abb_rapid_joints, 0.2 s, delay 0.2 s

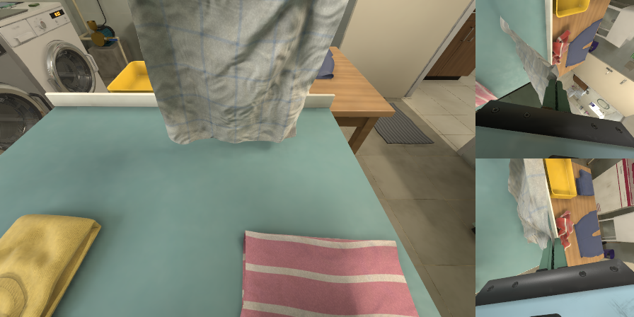R joints 155 38 -73 96 -85 86 -33, 567 -130 1135, 57 33 -75, 80 0 60, 2. L joints 132 31 -41 97 83 -98 131, 568 129 1139, 54 -49 -68, 71 -17 68, 2. Torso joints 251. Base. Head 0 48. Camera 239 0 1149, 67 0 -74, 0 -100 0
T_ROB_R: MoveAbsJ [154.9,37.8,-73.3,96.0,-85.3,85.9,-32.7], vmax, fine, tool0;
T_ROB_R: g_MoveTo 1.8;
T_ROB_L: MoveAbsJ [132.0,31.2,-40.6,97.0,82.5,-98.0,131.3], vmax, fine, tool0;
T_ROB_L: g_MoveTo 1.8;
Set_torso [250.8];
Set_base [0.0,0.0,0.0];
Set_head [0.0,48.1];

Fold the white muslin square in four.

T_ROB_R: MoveAbsJ [155.0,37.1,-72.5,95.6,-86.3,87.0,-32.7], vmax, fine, tool0;
T_ROB_R: g_MoveTo 0.0;
T_ROB_L: MoveAbsJ [131.5,31.4,-40.1,97.0,82.9,-97.8,132.1], vmax, fine, tool0;
T_ROB_L: g_MoveTo 0.0;
